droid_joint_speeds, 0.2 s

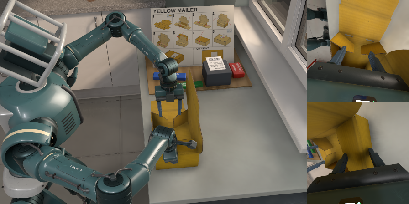R joints 100 40 -109 106 -84 47 -114, 480 -70 70, 19 45 -87, 0 -89 -46, 64. L joints 110 34 -119 94 -69 66 -39, 491 139 82, 0 -14 -99, 100 0 0, 68. Torso joints 353. Base. Camera 385 -947 1056, 3 77 -64, 100 -8 -5

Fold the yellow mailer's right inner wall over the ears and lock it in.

[0.28, -0.40, -0.27, -0.09, -0.17, 0.36, 0.33, 0.46, -0.01, -0.01, 0.00, 0.00, -0.01, -0.01, 0.00, 0.39, 0.004, 0.000, 0.000, 0.00]
